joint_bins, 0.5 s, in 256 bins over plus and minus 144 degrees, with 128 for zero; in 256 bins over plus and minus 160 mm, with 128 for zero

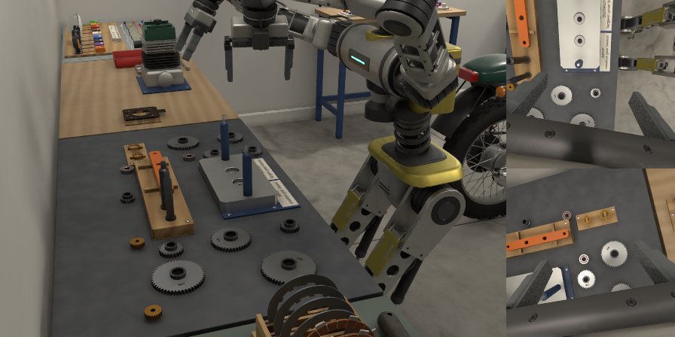R joints 103 58 -73 104 -98 94 44, 502 -272 297, 50 1 -87, 2 -100 0, 110. L joints 141 36 -116 95 -40 86 -50, 400 126 328, -4 -23 -97, -98 19 0, 110. Torso joints 373. Base. Camera 710 1248 648, -23 -88 -42, -97 26 -1

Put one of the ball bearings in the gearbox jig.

128 128 128 128 128 128 128 255 131 139 123 134 117 119 163 255 128 128 128 128
